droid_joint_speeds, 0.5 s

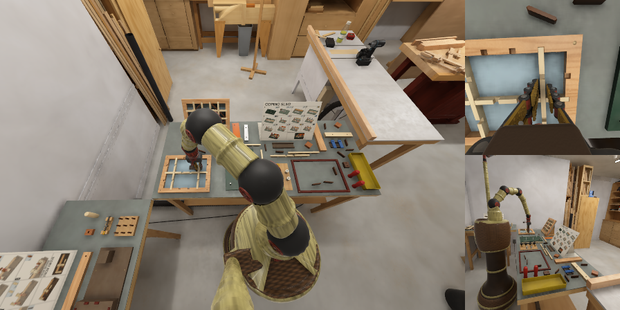R joints -31 41 34 78 0 27 42, 549 310 892, 0 0 -100, -20 -98 0, 18. Torso joints 410. Base. Camera 45 183 1884, 48 -11 -87, -22 -98 0

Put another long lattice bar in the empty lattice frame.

[0.19, -0.36, 0.05, 0.30, -0.01, 0.00, -0.50, 0.83, 0.000, 0.000, 0.000, 0.000]
